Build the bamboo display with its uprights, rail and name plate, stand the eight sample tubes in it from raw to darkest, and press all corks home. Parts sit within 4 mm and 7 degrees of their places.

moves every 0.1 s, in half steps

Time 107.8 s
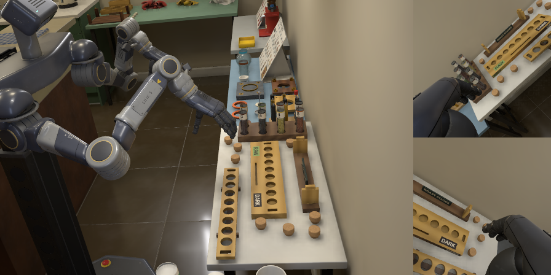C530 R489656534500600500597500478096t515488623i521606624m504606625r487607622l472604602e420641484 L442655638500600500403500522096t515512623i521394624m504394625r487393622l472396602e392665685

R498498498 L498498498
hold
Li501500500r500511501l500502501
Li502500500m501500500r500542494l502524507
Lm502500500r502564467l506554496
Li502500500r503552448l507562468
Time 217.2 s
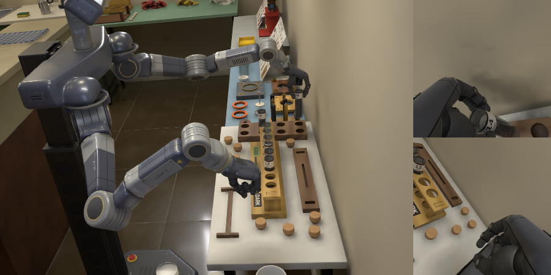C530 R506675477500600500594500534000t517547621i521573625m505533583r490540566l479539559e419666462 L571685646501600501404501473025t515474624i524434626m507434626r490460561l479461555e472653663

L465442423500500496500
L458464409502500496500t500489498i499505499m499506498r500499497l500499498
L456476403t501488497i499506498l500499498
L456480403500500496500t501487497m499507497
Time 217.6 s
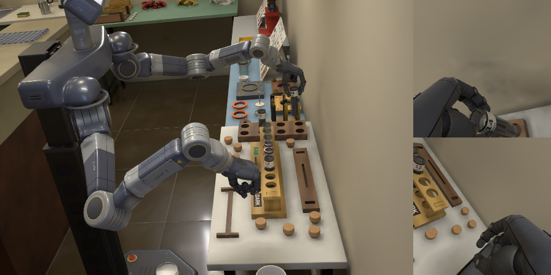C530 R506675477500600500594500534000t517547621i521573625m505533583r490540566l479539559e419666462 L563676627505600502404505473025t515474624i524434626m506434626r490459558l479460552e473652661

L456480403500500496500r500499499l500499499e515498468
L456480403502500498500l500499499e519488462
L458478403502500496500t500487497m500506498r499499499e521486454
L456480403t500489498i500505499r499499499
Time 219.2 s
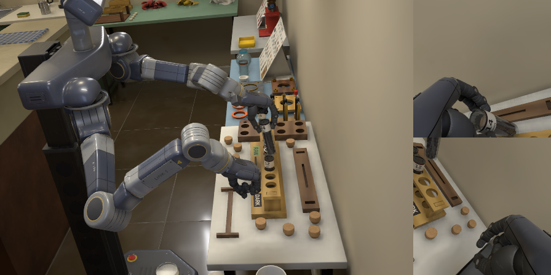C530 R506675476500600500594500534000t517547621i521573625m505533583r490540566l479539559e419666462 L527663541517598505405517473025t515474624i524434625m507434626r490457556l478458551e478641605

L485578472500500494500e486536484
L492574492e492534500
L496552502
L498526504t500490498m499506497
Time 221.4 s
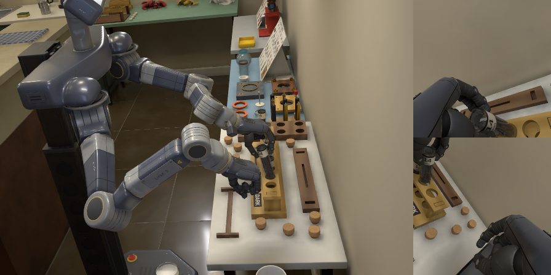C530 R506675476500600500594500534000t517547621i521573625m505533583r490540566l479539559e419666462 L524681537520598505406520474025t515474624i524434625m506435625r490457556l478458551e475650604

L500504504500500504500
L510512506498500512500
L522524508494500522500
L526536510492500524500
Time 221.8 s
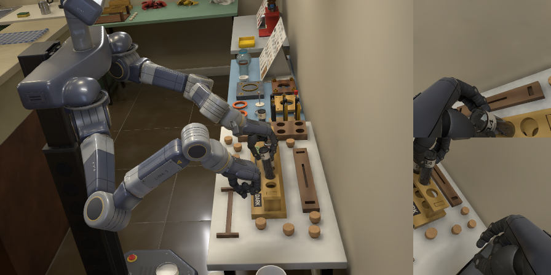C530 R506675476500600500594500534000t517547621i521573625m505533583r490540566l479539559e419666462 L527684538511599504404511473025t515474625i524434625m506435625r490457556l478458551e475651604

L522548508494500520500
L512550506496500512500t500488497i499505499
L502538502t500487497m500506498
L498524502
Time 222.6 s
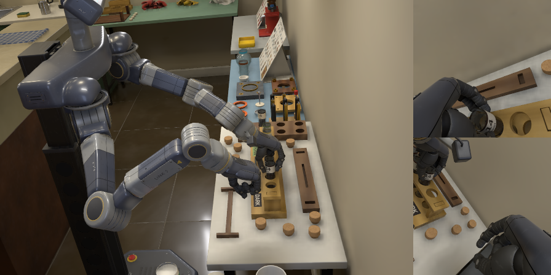C530 R506675476500600500594500534000t517547621i521573625m505533583r490540566l479539559e419666462 L530698539500600500404500473024t514474624i524435625m506435625r490457556l478458551e474656604

L498516502t500491498i499503499m500505498e500500500
L498514504
L498504504
Li499504499
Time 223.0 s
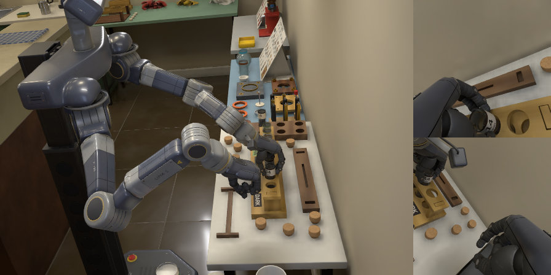C530 R506675476500600500594500534000t517547621i521573625m505533583r490540566l479539559e419666462 L530701539500600501404500473025t514474624i524434625m506434625r490457556l478458551e474656605

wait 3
Lt500493499i500503500m500504499
L498496502t500498500i500501500m500501500
Lt500501500i500499500m500499500
Lt500502500i500498500m500498500
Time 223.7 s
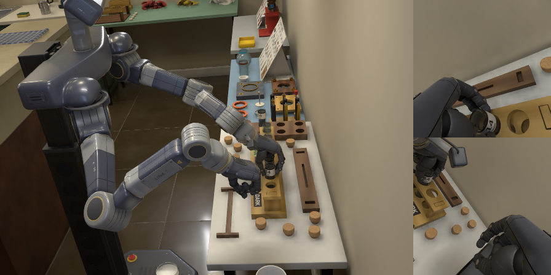C530 R506675476500600500594500534000t517547621i521573625m505533583r490540566l479539559e419666462 L530700539500600501404500473027t514475625i524434625m506434626r490457556l478458551e474656605

L498496502t500503500i500496500m500497500
L498490502t500504500i500495500m500496500
L498470502t501509500i500491500m500490500r500502503l500501504
L498444504t501507500i500492500r500503504l500501503
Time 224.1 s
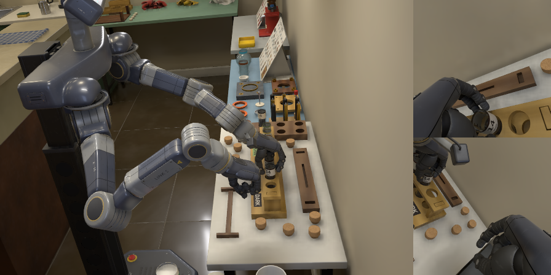C530 R506675476500600500594500534000t517547621i521573625m505533583r490540566l479539559e419666462 L530698539500600500404500473037t514480625i524428625m506428626r490457557l478459552e474655605

L498424506500504500500r500502506l501502506
L498416512500508500500l500501503
L497412530500510500500m500499500l500500503
L499416550500512500500r500500502l500500502e521472548
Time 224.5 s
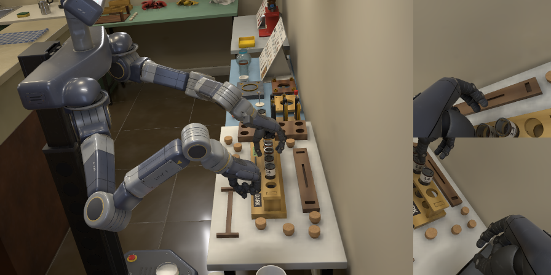C530 R506675476500600500594500534000t517547621i521573625m505533583r490540566l479539559e419666462 L530680541501600500403501478048t515485625i524422625m506422626r490460563l478460557e477649608

L501438574500514500500r500500502e523484572
L502464594500514500500r500500502
L502490604500512502500r500500502l501500501
L502504604500512502500
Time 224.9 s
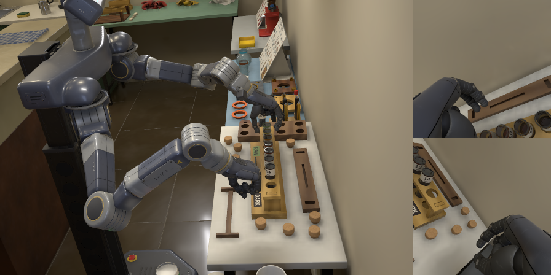C530 R506675477500600500594500534000t517547621i521573625m505533583r490540566l479539559e419666462 L530671560501600500401501488048t515485625i524422625m506422626r490460565l478461558e481650627

L502514604500512500500
L502518604500514500500e480532598
L504520602500514500500e474526594
L504520604500512500500e466528585
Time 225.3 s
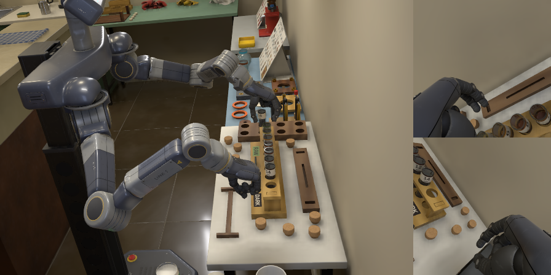C530 R506675477500600500594500534000t517547621i521573625m505533583r490540566l479539559e419666462 L532675583501600500400501498048t515485625i524422625m506422626r490460566l479460559e476657649

L502520604500512502500e458532581
L502518604500512500500e453530575
L502518602500510500500e451526569
L502520602500506500500e449524561
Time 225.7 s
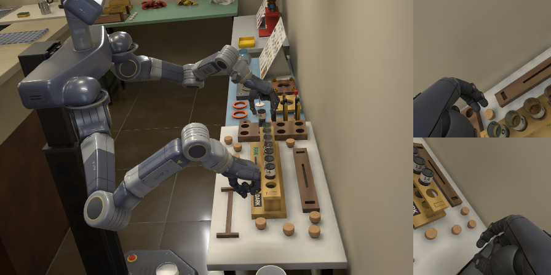C530 R506675477500600500594500534000t517547621i521573625m505533583r490540566l479539559e419666462 L532679606501600500400501507048t515485625i524422625m506422626r490460566l479460559e466664666

L502520602e449524553
L502520602e449520547
L502520600e451518539
L502520592e455516531
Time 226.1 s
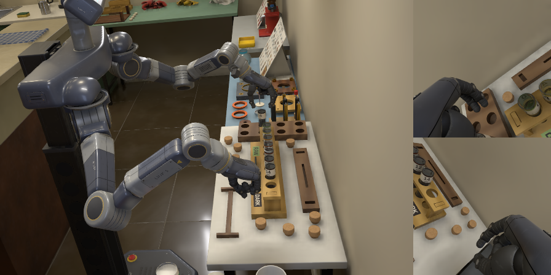C530 R506675477500600500594500534000t517547621i521573625m505533583r490540566l479539559e419666462 L533684628501600500400501508048t515485625i524422625m506422626r490460566l479460559e454669677

L501522568e466514521
L499522542
L500514518
hold
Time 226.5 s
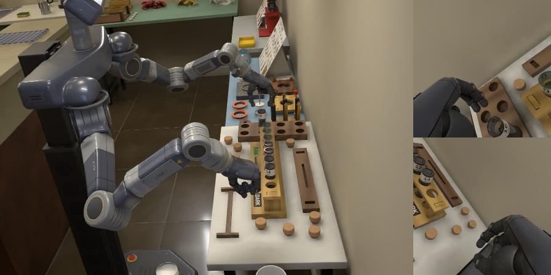C530 R506674477500600500594500534000t517547621i521573625m505533583r490540566l479539559e419666462 L534688639501600500400501508048t515485625i524422625m506422626r490460566l479460559e448671680

L498500500
hold
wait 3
L498498498
hold
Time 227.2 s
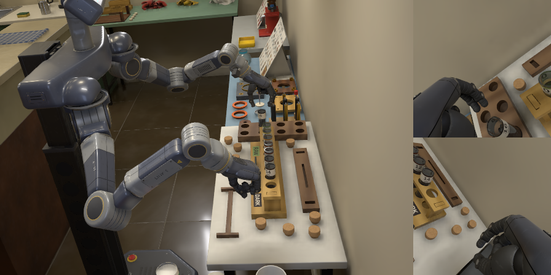C530 R506675477500600500594500534000t517547621i521573625m505533583r490540566l479539559e419666462 L534688638500600500400500508048t515485625i524422625m506422626r490460566l479460559e448671680

hold
hold
L498518502t500494500i500505500m500506500
L498538502
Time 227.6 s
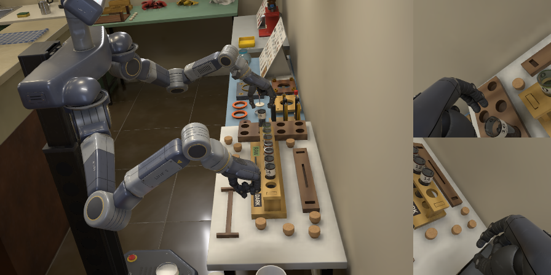C530 R506675477500600500594500534000t517547621i521573625m505533583r490540566l479539559e419666462 L534691638500600500400500508043t515483625i524424625m506424626r490460566l479460559e448672679

L498546502i500505500
L498544502t500495500i500505500m500506500
L496536502t500495500i500505500m500506500
L496526502t500495500i500505500m500506500
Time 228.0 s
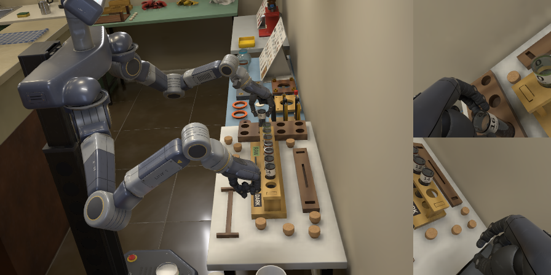C530 R506675477500600500594500534000t517547621i521573625m505533583r490540566l479539559e419666462 L533700638500600500400500508030t515476625i524431625m506432626r490460566l479460559e444677678

L498514502t500494500i500505500m500506500
Lt500499500i500505500m500501500
Li500505500
Lt500495499i500501500m500503499
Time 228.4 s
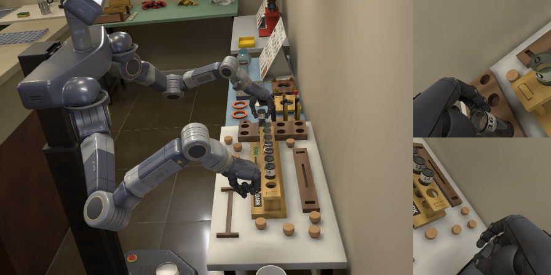C530 R506675477500600500594500534000t517547621i521573625m505533583r490540566l479539559e419666462 L534701638501600500400501508027t515476625i524435626m506433626r490460566l479460559e444678677

Lt500490498i499502499m500505498r500500499
L498494502t501486497i499503499m500507498r500500497l500500497
L498470502i499504499e514480508
L498438500i499505499r500500497e524466514
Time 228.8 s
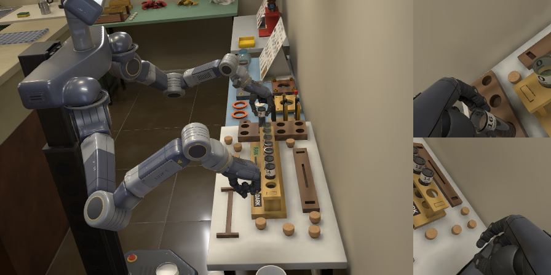C530 R506675477500600500594500534000t517547621i521573625m505533583r490540566l479539559e419666462 L534697639500600500400500508025t515474625i524434626m506433626r490460563l479460556e444677678

L498412500r500500497l501499498e532456515
L496398498500500496500l501499498e536450511
L496392490m500507497r500500497l501499498e538446509
L494396478500500496500t501487497r500499497l500500498e544444501
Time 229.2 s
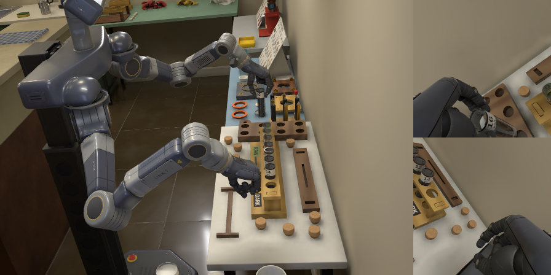C530 R506674477500600500594500534000t517547621i521573625m505533583r490540566l479539559e419666462 L533675637503600500400503507025t515474625i523434626m506434626r490460560l479459554e452666681

L493416448498500496500l500500498e546454487
L491442420498500496500i500506498r500499497l500500498e551464471
L490468402500498496500l500499498e551474459
L488484394500498496500e549482451
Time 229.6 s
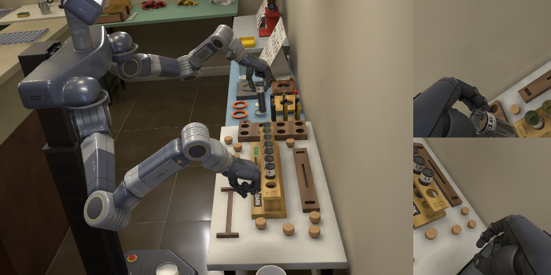C530 R506675477500600500594500534000t517547621i521573625m505533583r490540566l479539559e419666462 L532664619506600500400506507025t515474625i524435625m506434625r490459557l478459552e462658675

L486490392500500496500i499505499r500499499e547484445
L486492394500500496500e545484439
L486492394500500494500e543482433
L486492394500500494500e541480427
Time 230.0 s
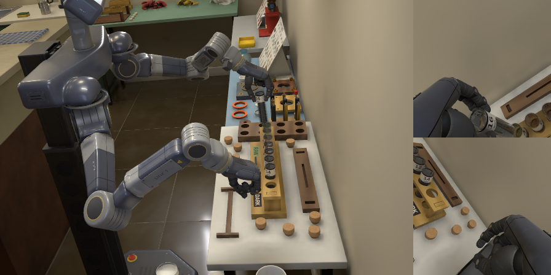C530 R506675477500600500594500534000t517547621i521573625m505533583r490540566l479539559e419666462 L530663597509600500401509507025t515474625i524435626m506434626r490458556l478458551e472654662

L488492392498500496500e537480421
L488492392498500496500e534476417
L486492394500500496500
L486490396500498494500
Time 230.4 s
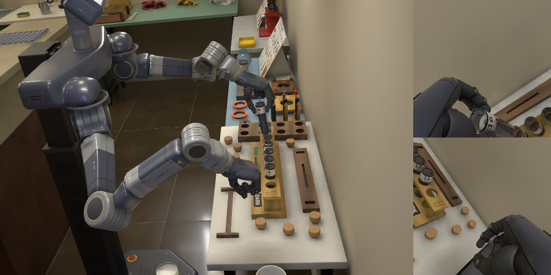C530 R506675476500600500594500534000t517547621i521573625m505533583r490540566l479539559e419666462 L527661570512599500401512506025t515474625i524435626m506434626r490458556l478458551e480649644

L486490394498498494500
L488490394498500494500e508474408
L488492396e502468410
L486494398498500496500
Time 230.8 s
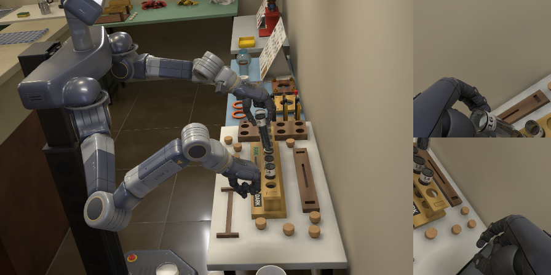C530 R506675476500600500594500534000t517547621i521573625m505533583r490540566l479539559e419666462 L525659546515599500401515506025t515474625i524435626m506434626r490458556l478458551e482643623

L486508400498500494500
L488528408498500494500
L491558436498498494500
L495582468e486534480
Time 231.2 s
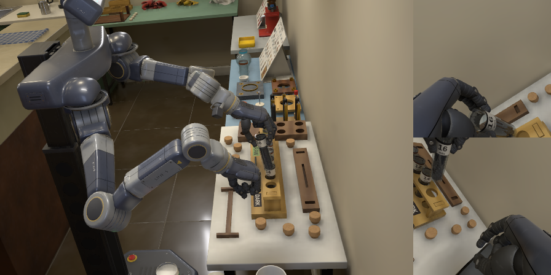C530 R506675476500600500594500534000t517547621i521573625m505533583r490540566l479539559e419666462 L523669528519598499402519504025t515474625i524435626m506434626r490458556l478458551e478643606

L498576492500500496500
L498552502
L498526504
hold
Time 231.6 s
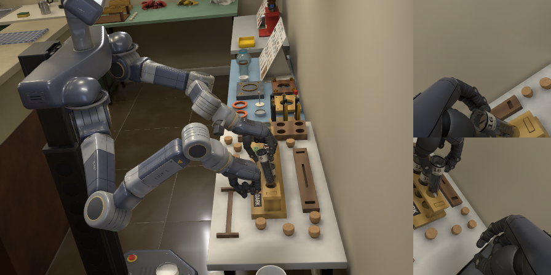C530 R506675477500600500594500534000t517547621i521573625m505533583r490540566l479539559e419666462 L523679527520598499402520505025t515474625i524435626m506434626r490458556l478458551e477649606

L496500502
hold
L498498504
hold
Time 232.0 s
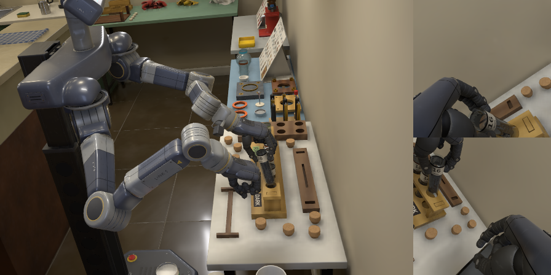C530 R506675476500600500594500534000t517547621i521573625m505533583r490540566l479539559e419666462 L523679527520598499402520505025t515474625i524435626m506434626r490458556l478458551e477649606

L500496504
L500496506
hold
hold
hold
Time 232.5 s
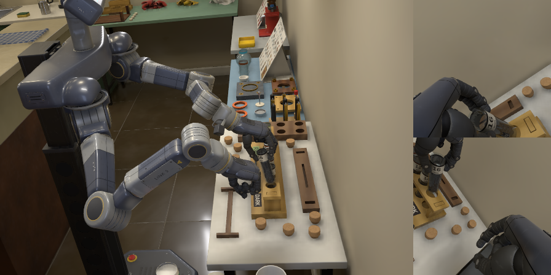C530 R506675476500600500594500534000t517547621i521573625m505533583r490540566l479539559e419666462 L524678528520598499402520505025t515474625i524435626m506434626r490458556l478458551e477649607

L496502500498500498500
L496508500496500498500
L496508502
L496506502
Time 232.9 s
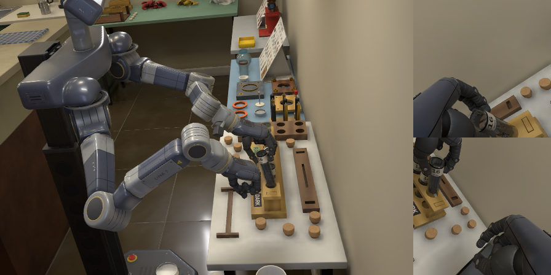C530 R506675476500600500594500534000t517547621i521573625m505533583r490540566l479539559e419666462 L523680527521598498402521504025t515474625i524435626m506434626r490458556l478458551e477651607

L496504502
L494502502
L498504502500500502500
L504508502500500508500
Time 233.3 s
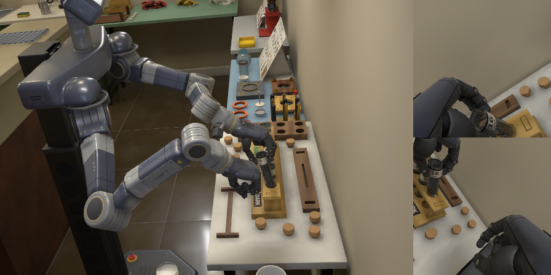C530 R506675476500600500594500534000t517547621i521573625m505533583r490540566l479539559e419666462 L523681527521598498402521504025t515474625i524435626m506434625r490458556l478458551e476651607

L516518502500500518500
L526528500502500524500
L524542500502500522500
L518550502500500518500
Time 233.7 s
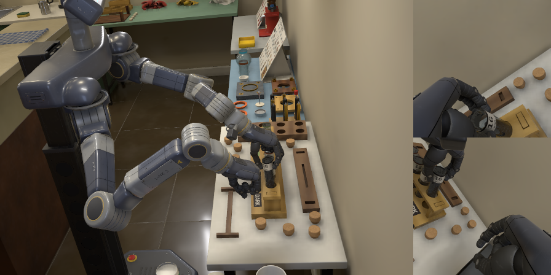C530 R506675476500600500594500534000t517547621i521573625m505533583r490540566l479539559e419666462 L527688527505600499400505504025t515474625i524435626m506434625r490458556l478458551e475651604

L508544502
L502532502e496508502
L498520504
L498512504
